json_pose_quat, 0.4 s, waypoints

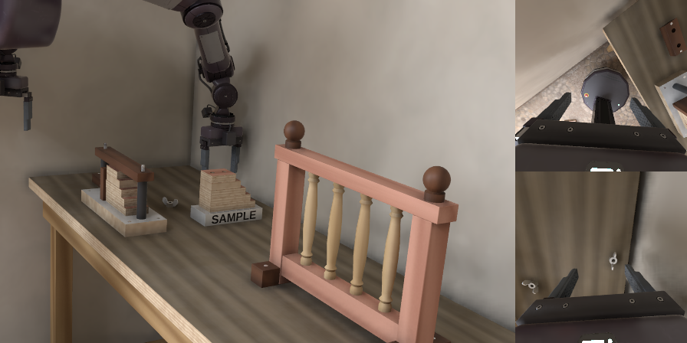R 582 -317 66, 0 0 -100, 86 -51 0, 86. L 271 144 179, 0 -1 -100, 24 -97 1, 110. Base. Camera -1164 -1055 540, 91 33 -24, 35 -93 7
{"right": {"position": [0.582, -0.317, 0.066], "rotation": [0.000, -0.869, -0.495, 0.000], "gripper": 0.086}, "left": {"position": [0.271, 0.144, 0.179], "rotation": [0.003, 0.993, 0.120, 0.000], "gripper": 0.110}, "base": [0.000, 0.000, 0.000]}

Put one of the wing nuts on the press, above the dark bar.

{"right": {"position": [0.585, -0.316, 0.033], "rotation": [0.001, -0.871, -0.491, 0.000]}, "left": {"position": [0.272, 0.144, 0.179]}}
